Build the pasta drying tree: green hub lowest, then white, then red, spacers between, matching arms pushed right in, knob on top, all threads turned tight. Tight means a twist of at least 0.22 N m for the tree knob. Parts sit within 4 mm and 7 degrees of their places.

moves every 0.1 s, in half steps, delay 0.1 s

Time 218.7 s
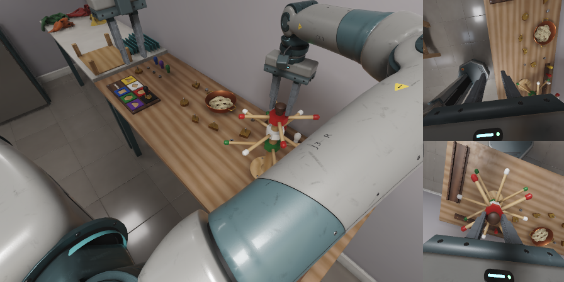C547 R550615388500600499408500539044e565537305 L440576407500600500576500565044e355517407

R499498498501362502500e505522502
R499498496500362500500
R499498496500360500500
R497498499500360500500
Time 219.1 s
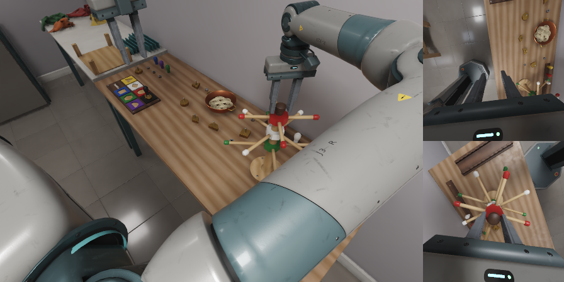C547 R550615388500600500404500474044e566540304 L440576407500600500576500565044e355517407

R499498498500360500500
R499498498500362500500e502518506
R501498497500362500500
R499498498500362500500
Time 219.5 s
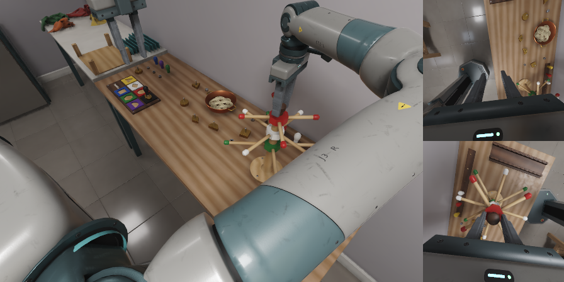C547 R550615388500600500450500414044e567543304 L440576407500600500576500565044e355517407

R499498496500360500500
R499500496501360502500
R499498498500360500500e501516504
R499498498500362500500
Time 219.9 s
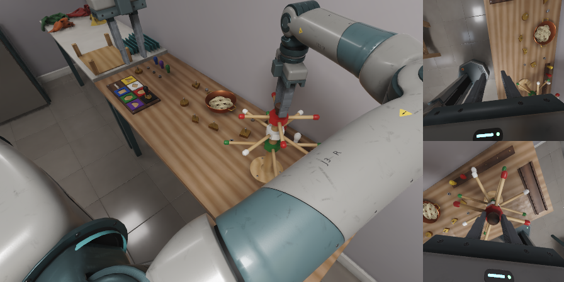C547 R550615388500600500525500403044e568546304 L440576407500600500576500565044e355517407

R497498499500362500500
R497498499500368500500
R499498498500404500500
R499498498500452500460
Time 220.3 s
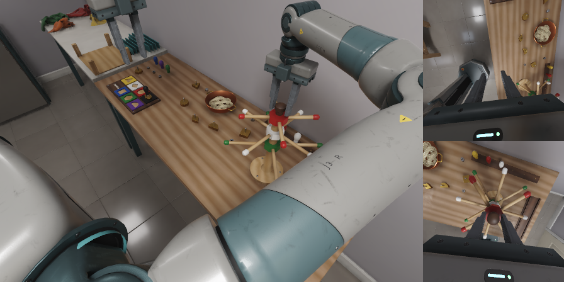C547 R550615388500600500584500446044e569548304 L440576407500600500576500565044e355517407

R499498496500524500460
R499498496500584500463e495492508
R499498496500626500500
R499498496500642500500
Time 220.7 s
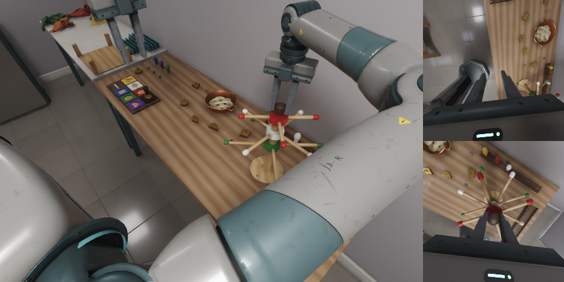C547 R550615388500600500570500429033e569547304 L440576407500600500576500565044e355517407

R499498496500648500500e492482507
R499498496500650500500
R499498496500650500500
R499498496500650500500
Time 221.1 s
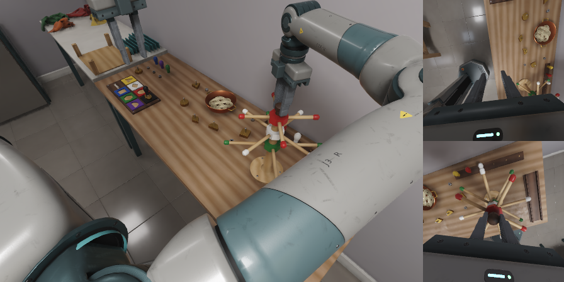C547 R550615388500600500505500400033e568544304 L440576407500600500576500565044e355517407

R499498498500650500500e492484507
R499498498500650500500
R499498498500650500500
R499498498500650500500e490482508
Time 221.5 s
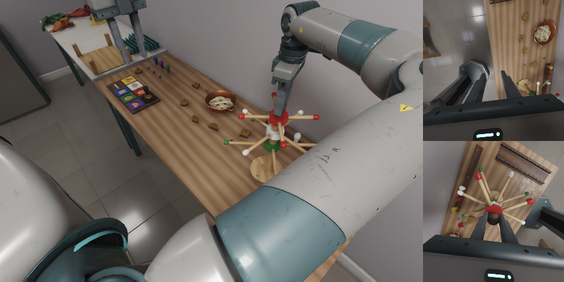C547 R550615388500600500430500429033e567542304 L440576407500600500576500565044e355517407

R499498498500652500500
R499498498500652500500
R499500498500650500500e488480509
R501500497500650500500
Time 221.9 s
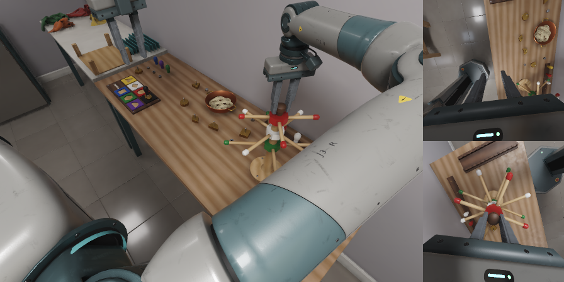C547 R549615388500600500400500505033e566538304 L440576407500600500576500565044e355517407

R501498497500650500500
R501498497500650500500
R501498497500650500500e486478509
R501498497500650500500
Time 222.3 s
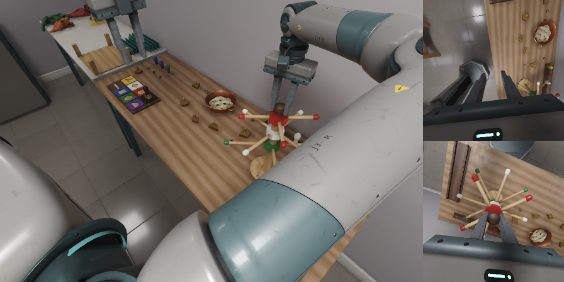C547 R549615388500600500436500577033e564534305 L440576407500600500576500565044e355517407

R501498497500652500500
R501498497500652500500e482472509
R501498497500650500500
R501498497500642500500
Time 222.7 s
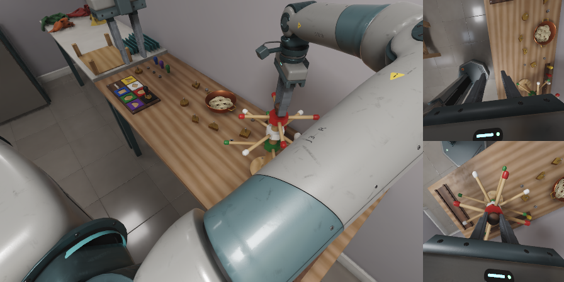C547 R549615388500600500515500599033e562529305 L440576407500600500576500565044e355517407

R501498497500604500500
R501498497500560500500
hold
hold
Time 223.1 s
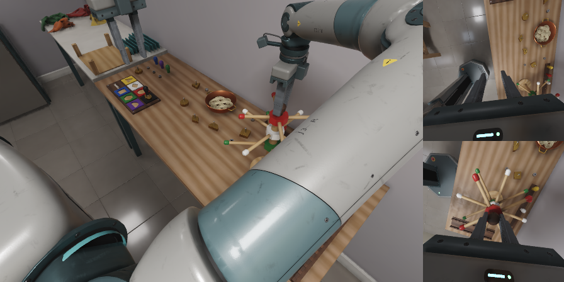C547 R549615388499600500564500577033e560527305 L440576407500600500576500565044e355517407

hold
hold
R501498496500454500511
R501498496500410500500
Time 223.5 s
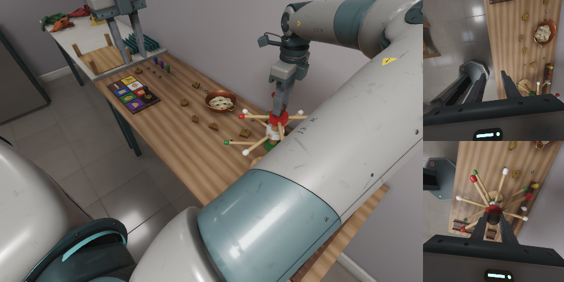C547 R549615388499600500565500576033e560527305 L440576407500600500576500565044e355517407

R501498496500374500500
R499500498500362500500e512532504
R499498498500356500500
R497498499500356500500
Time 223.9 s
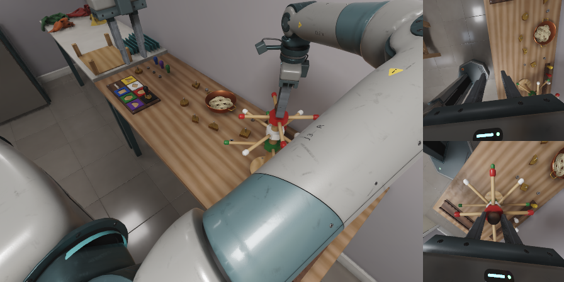C547 R550615388500600500505500600044e563531305 L440576407500600500576500565044e355517407

R497498497500356500500
R499498496502356499500e510526503
R499500496500356500500
R499498498501356502500
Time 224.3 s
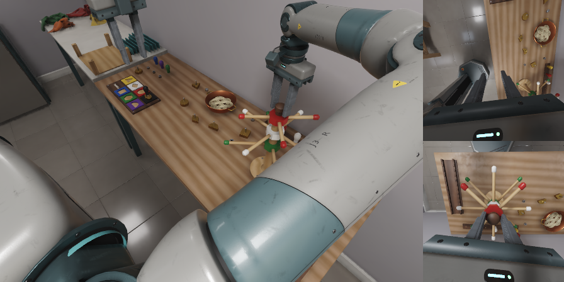C547 R549615388500600500425500566044e565535305 L440576407500600500576500565044e355517407

R499498498501356502500
R499498498501356502500e506524504
R499498498500356500500
R499500496500356500500
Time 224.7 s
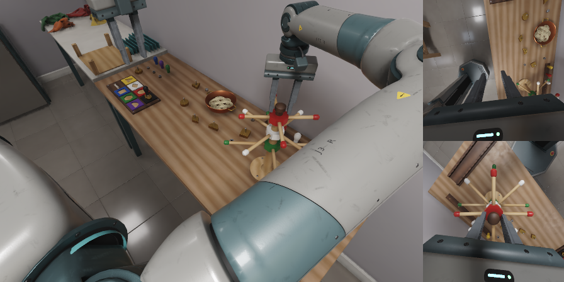C547 R550615388500600500400500502044e566539304 L440576407500600500576500565044e355517407

R499498498500356500500
R499498498500356500500
R499498498500356500500e503520503
R499498498500356500500
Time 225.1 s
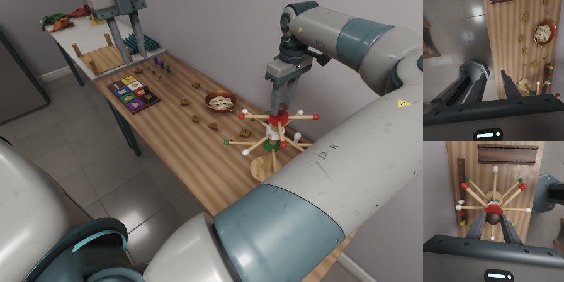C547 R549615388500600500429500429044e567543304 L440576407500600500576500565044e355517407

R499498496501354502500
R499500496500354500500
R499498498500356500500e500516506
R499498498500356500500
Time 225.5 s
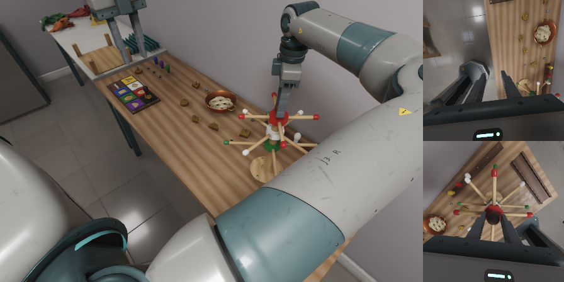C547 R550615388500600500502500400044e568546304 L440576407500600500576500565044e355517407

R499498498500356500500
R499498496500356500500
R499498498500356500500
R499498498500362500500e498510507
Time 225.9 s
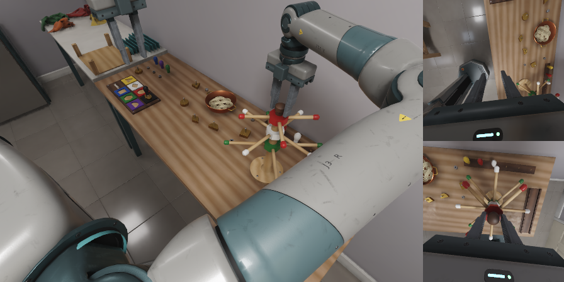C547 R550615388500600500573500432044e569548304 L440576407500600500576500565044e355517407

R499498498500400500500
R497498499500450500460
R497498497500524500460
R499498496500584500460
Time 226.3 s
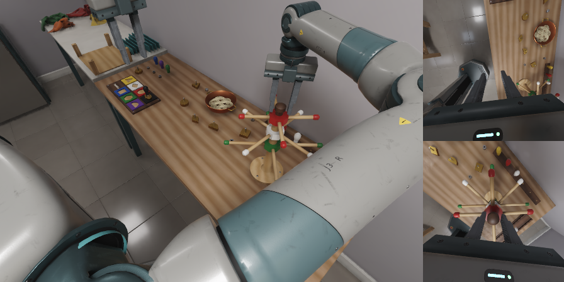C547 R550615388500600500597500476034e569548304 L440576407500600500576500565044e355517407

R499498496500626500490
R499498496500642500490
R499498496500648500490e494488506
R499498496500650500500
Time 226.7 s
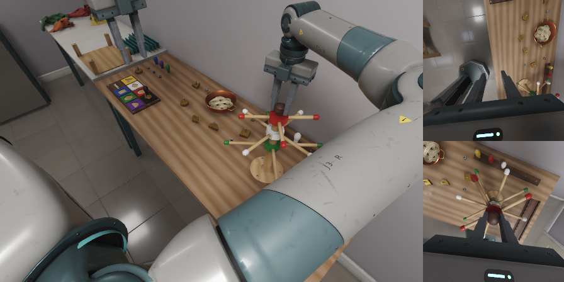C547 R549615388500600500563500422033e568547304 L440576407500600500576500565044e355517407

R499498498500650500500
R499498498500650500500
R499498498500650500500e492484507
R499498498500650500500
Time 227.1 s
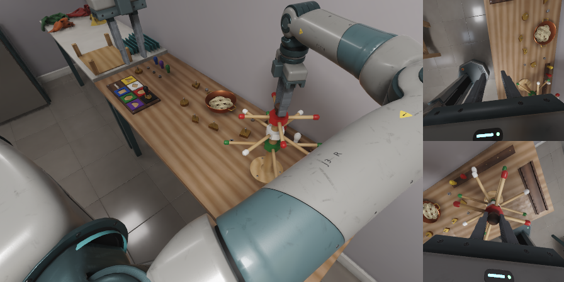C547 R550615388500600500485500401033e568545304 L440576407500600500576500565044e355517407

R499498498500650500500
R499498496500650500500e490480508
R499498496500650500500
R499498496500650500500
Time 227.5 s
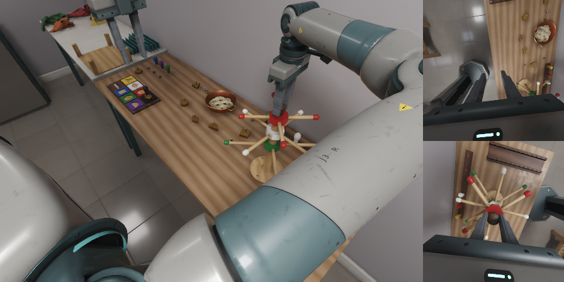C547 R549615388500600500417500445033e567541304 L440576407500600500576500565044e355517407

R499498498500652500500
R499498498500652500500e488480509
R499498498500650500500
R499498498500650500500
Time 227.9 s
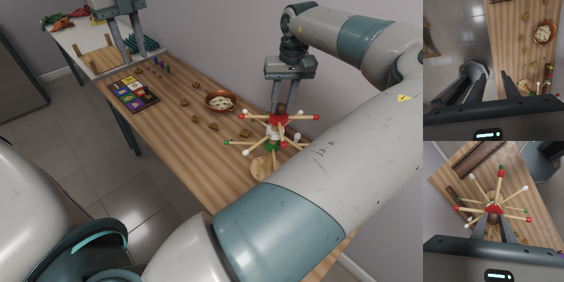C547 R549615388500600500403500525033e565537304 L440576407500600500576500565044e355517407

R499498498500650500500
R499498498500650500500e486476509
R499498498500650500500
R499498498500650500500
